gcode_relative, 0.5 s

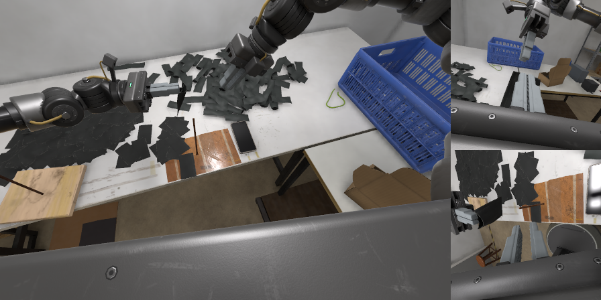R 532 -64 325, 6 57 -82, 20 -81 -55, 14. L 528 80 325, 1 -100 0, -100 -1 0, 1. Base. Camera 118 -9 664, 51 -6 -86, -12 -99 0

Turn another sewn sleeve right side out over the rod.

T1 G91 G1 X-1.2 Y52.8 Z21.1 A8.3 B9.4 C-5.3 S14.2
T2 G91 G1 X-0.3 Y-0.2 Z0.2 A0.1 B0.1 C-0.2 S0.0
